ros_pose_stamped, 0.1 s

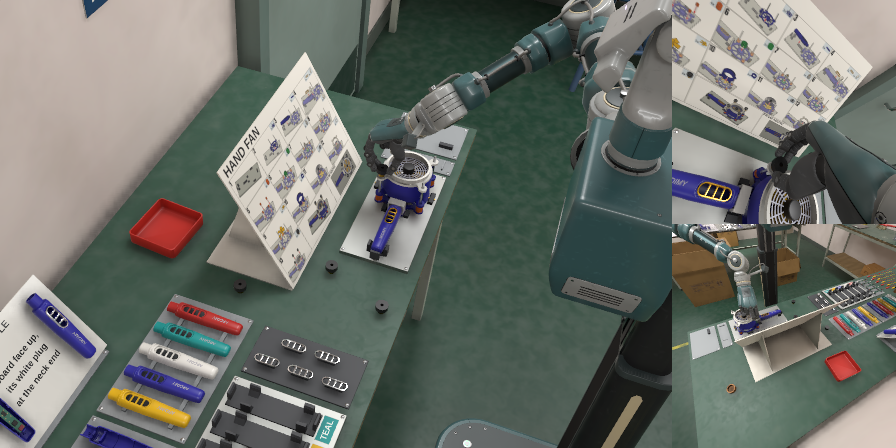R 469 -315 859, 0 0 -100, 98 -18 0, 17, tips 15 31 124, 24 63 125, 7 63 125, -10 43 56, -22 42 51. Base. Camera 183 906 1963, 21 -66 -72, -94 -35 5
pose: {position: {x: 0.4686, y: -0.3151, z: 0.8588}, orientation: {x: -0.770, y: -0.639, z: 0.001, w: 0.001}}
gripper: {position: 0.0173}
thumb: {thumb_x: 0.0147, thumb_y: 0.0310, thumb_z: 0.1242}
index: {index_x: 0.0244, index_y: 0.0635, index_z: 0.1254}
middle: {middle_x: 0.0068, middle_y: 0.0633, middle_z: 0.1252}
ring: {ring_x: -0.0101, ring_y: 0.0425, ring_z: 0.0559}
little: {little_x: -0.0221, little_y: 0.0420, little_z: 0.0507}
base: {forward: 0.0000, left: 0.0000, turn_left: 0.000}

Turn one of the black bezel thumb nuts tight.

pose: {position: {x: 0.4696, y: -0.3147, z: 0.8591}, orientation: {x: -0.899, y: -0.437, z: 0.000, w: -0.002}}
gripper: {position: 0.0029}
thumb: {thumb_x: 0.0173, thumb_y: 0.0448, thumb_z: 0.1202}
index: {index_x: 0.0229, index_y: 0.0564, index_z: 0.1234}
middle: {middle_x: 0.0064, middle_y: 0.0560, middle_z: 0.1223}
ring: {ring_x: -0.0106, ring_y: 0.0420, ring_z: 0.0565}
little: {little_x: -0.0217, little_y: 0.0420, little_z: 0.0505}
base: {forward: 0.0000, left: -0.0001, turn_left: 0.000}
